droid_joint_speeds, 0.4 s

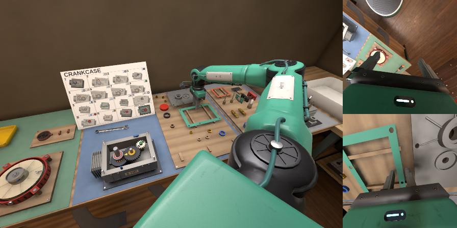R joints 83 86 -102 81 -86 74 -64, 462 -691 23, -4 3 -100, 86 -51 -5, 30. L joints 151 55 -124 108 126 -99 46, 465 315 429, 0 0 -100, 0 100 0, 110. Torso joints 631. Base. Head -49 42. Camera 109 -64 598, 49 -55 -68, -75 -66 0

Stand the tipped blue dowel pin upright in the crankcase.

[0.17, 0.06, 0.21, 0.19, -0.12, 0.38, 0.16, 0.73, 0.00, 0.00, 0.00, 0.00, 0.00, 0.00, 0.00, 0.00, 0.000, 0.000, 0.000, 0.000, 0.00, 0.00]
